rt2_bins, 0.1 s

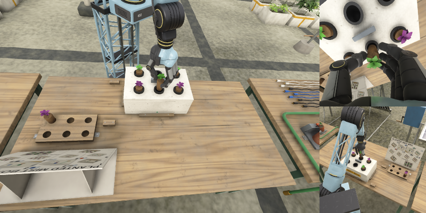R 575 -322 220, 4 1 -100, 97 25 4, 31, tips 0 -27 175, 30 24 178, 0 27 178, -30 23 178. Camera 859 -771 716, -30 51 -81, 77 63 12

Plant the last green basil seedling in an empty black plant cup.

0 128 128 119 128 128 128 228 128 128 128 128 128 128 128 128 128 128 128 128
